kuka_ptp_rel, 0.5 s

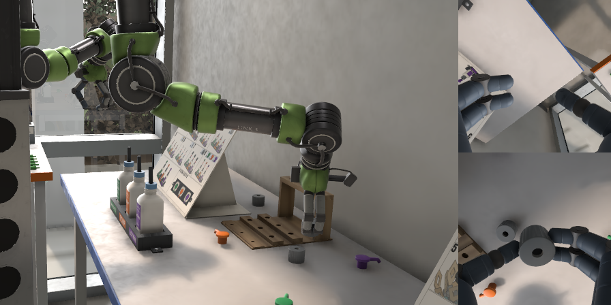R joints 46 -2 87 40 -85 87, 385 -438 93, 0 -1 -100, -74 -68 1, 27, tips 0 -22 128, 12 22 131, -12 22 131. L joints 18 -7 118 -42 -107 -102, 367 385 243, 0 0 -100, -34 94 0, 45, tips 0 32 130, 12 -31 131, -12 -31 131. Torso joints 817. Base. Camera -479 -1051 464, 69 69 -20, 71 -70 5

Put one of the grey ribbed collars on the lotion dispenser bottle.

R: PTP_REL {A1 -11.34, A2 -10.31, A3 16.80, A4 -0.90, A5 -13.75, A6 -5.86}
R: GRIP(12.0)
L: GRIP(45.2)
